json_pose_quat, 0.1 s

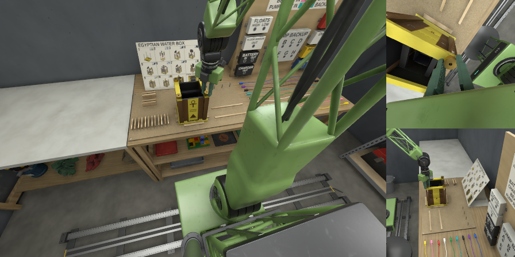R 486 -13 190, 0 0 -100, -76 -65 0, 24. Camera 11 176 599, 57 -15 -81, -25 -97 0
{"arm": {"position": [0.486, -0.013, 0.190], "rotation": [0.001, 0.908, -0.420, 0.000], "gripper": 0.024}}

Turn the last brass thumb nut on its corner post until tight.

{"arm": {"position": [0.486, -0.013, 0.192], "rotation": [0.001, 0.821, -0.571, 0.000], "gripper": 0.014}}
